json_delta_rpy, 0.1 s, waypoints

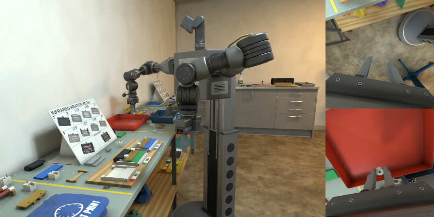R 308 -530 107, 0 -1 -100, -69 -72 0, 20. L 412 438 147, 0 0 -100, -93 -37 0, 44. Base. Camera 869 1148 461, -43 -88 -18, -90 44 -2

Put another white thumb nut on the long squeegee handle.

{"right": {"position": {"x": 22.6, "y": 76.4, "z": 0.0}, "rotation": {"roll": 0.1, "pitch": 0.1, "yaw": 26.0}, "grip": 0.11}, "left": {"position": {"x": 0.2, "y": 0.5, "z": -0.3}}}
